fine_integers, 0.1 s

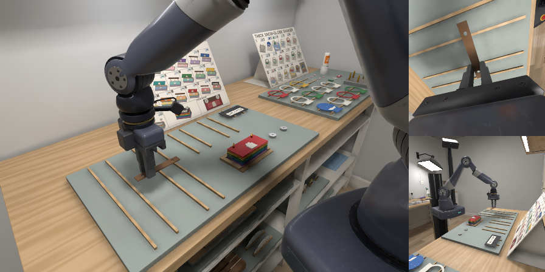R 395 367 91, 1 0 -100, -93 -36 -1, 17. Base. Camera -64 402 428, 81 -31 -50, -37 -93 -2
39538,36742,9119,-25843,17766,-39,1710,0,0,0

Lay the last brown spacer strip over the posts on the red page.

40690,31699,9453,-25868,17781,-79,1319,-9,5,0
